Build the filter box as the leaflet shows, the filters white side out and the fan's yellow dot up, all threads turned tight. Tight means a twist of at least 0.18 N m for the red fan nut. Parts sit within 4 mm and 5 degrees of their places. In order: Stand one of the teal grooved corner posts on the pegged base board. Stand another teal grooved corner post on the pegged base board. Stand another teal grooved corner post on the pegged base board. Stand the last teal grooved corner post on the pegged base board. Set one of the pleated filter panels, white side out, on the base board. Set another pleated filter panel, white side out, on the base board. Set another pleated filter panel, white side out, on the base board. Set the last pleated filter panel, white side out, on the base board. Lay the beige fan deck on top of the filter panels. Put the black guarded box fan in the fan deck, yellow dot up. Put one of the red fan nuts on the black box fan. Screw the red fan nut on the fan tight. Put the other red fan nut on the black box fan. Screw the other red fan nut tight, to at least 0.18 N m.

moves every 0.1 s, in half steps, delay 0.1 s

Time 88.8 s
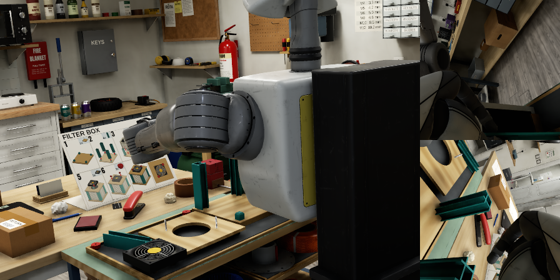C512 R518598710468582547414495449025t514522634i516580635m507547580r489543571e620586653 L545611672526582551409502542003t516463634i517435635m507452570r489455563e455567592

Li500499501m500501506r500501506
L500488498i500502500m500499504r500501505
L498476498i500502500m500500502r500501503
L496452498m500500502r500501502
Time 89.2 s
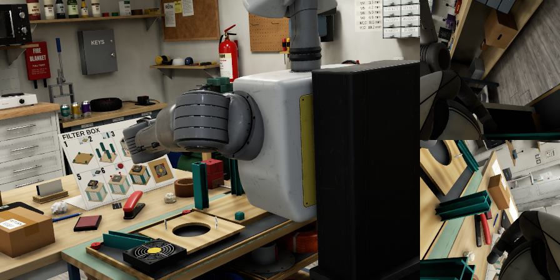C512 R518598710468582547414495449025t514522634i516580635m507547580r489543571e620586653 L545609672526582551409502542005t516464634i517434635m507453577r489456570e455566593

L490434499500496498500t500502501i500499500m500500502
L474430504500490496500m500500502
L451440508499482494500m500500502
L428458514499472492500e450482477
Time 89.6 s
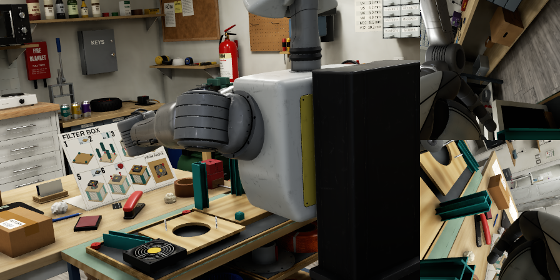C512 R518598710468582547414495449025t514522634i516580635m507547580r489543571e620586653 L540597673524582552407505536007t516466635i517433635m507453579r489457571e450561591

L412478514497466490500
L405492511497464490500
L403500505497464490500
L401504501499464488500
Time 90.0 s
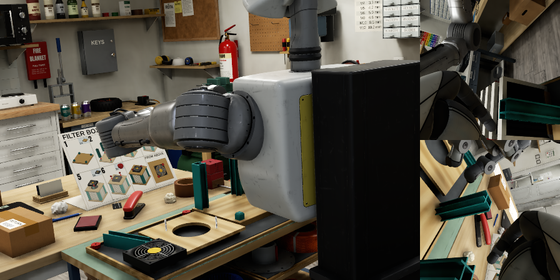C512 R518598710468582547414495449025t514522634i516580635m507547580r489543571e620586653 L520594676516582555401512511007t516466635i517433636m507453580r489457571e437561583

L400506495499462488500
L399510489499462488500
L397512483499464488500
L396514476499464488500
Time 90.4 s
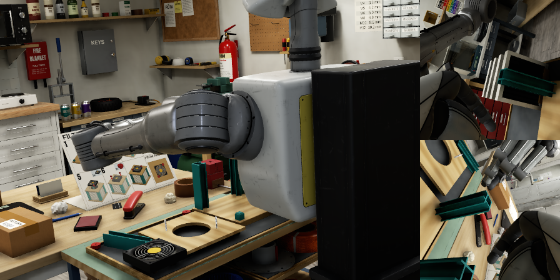C512 R518598710468582547414495449025t514522634i516580635m507547580r489543571e620586653 L499596675509581557403521485007t516466635i517433636m507453580r489457571e424566570

L396514470499464488500
L399516463499464488500
L402516457501466488500
L402516449501466488500
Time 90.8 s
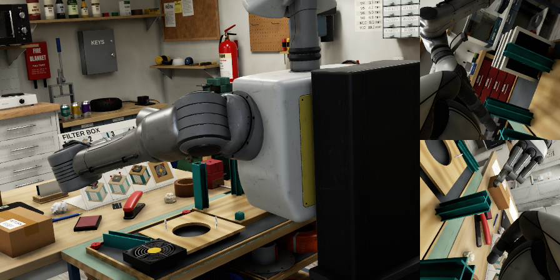C512 R518598710468582547414495449025t514522634i516580635m507547580r489543571e620586653 L478599668501581558413529461007t516466635i517433636m507453580r489457571e415575554

L405518443501466488500
L409518436501468490500
L414518430503470490500
L421516422503472490500
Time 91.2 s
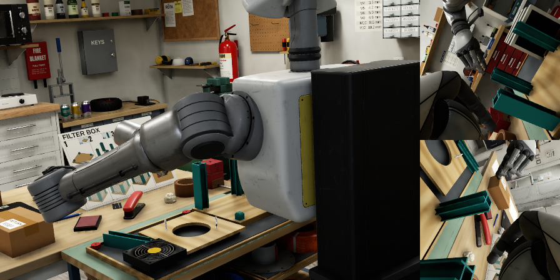C512 R518598710468582547414495449025t514522634i516580635m507547580r489543571e620586653 L458603656494581558426536443007t516466635i517433636m507453580r489457571e410584533

L427518417503474490500
L434518412503476490500
L442520406503476490500
L451522401503478492500
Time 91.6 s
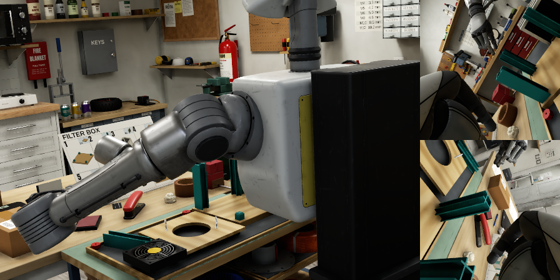C512 R518598710468582547414495449025t514522634i516580635m507547580r489543571e620586653 L444607638490580559441542431007t516466635i517433636m507453580r489457571e409591509

L461526400503482492500
L473536401503486492500
L482550406501490494500
L493564421500492496500
